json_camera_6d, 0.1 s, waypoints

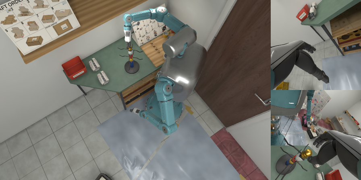R -52 -397 1641, 3 36 93, -12 93 -35, 45, tips 15 17 124, 24 77 125, 7 78 125. L 19 223 1828, 3 36 93, 89 42 -19, 96, tips 15 12 123, 21 -106 124, 4 -106 125. Base. Camera 2586, -3 -36 -93
{"right": {"position": [-0.052, -0.397, 1.641], "rotation": [0.992, 0.103, -0.076, -0.124, 0.927, -0.354], "gripper": 0.045, "thumb": [0.015, 0.017, 0.124], "index": [0.024, 0.077, 0.125], "middle": [0.007, 0.078, 0.125]}, "left": {"position": [0.019, 0.223, 1.828], "rotation": [0.459, -0.834, 0.306, 0.888, 0.417, -0.194], "gripper": 0.096, "thumb": [0.015, 0.012, 0.123], "index": [0.021, -0.106, 0.124], "middle": [0.004, -0.106, 0.125]}, "base": [0.000, 0.000, 0.000]}

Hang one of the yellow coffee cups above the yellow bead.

{"right": {"position": [-0.052, -0.399, 1.639], "rotation": [0.989, 0.120, -0.082, -0.142, 0.918, -0.370], "gripper": 0.053, "thumb": [0.015, 0.011, 0.124], "index": [0.024, 0.083, 0.125], "middle": [0.007, 0.083, 0.125]}, "left": {"position": [0.019, 0.223, 1.827], "rotation": [0.459, -0.834, 0.306, 0.888, 0.417, -0.194], "gripper": 0.096, "thumb": [0.015, 0.012, 0.123], "index": [0.021, -0.106, 0.124], "middle": [0.004, -0.106, 0.125]}, "base": [-0.001, 0.000, 0.000]}
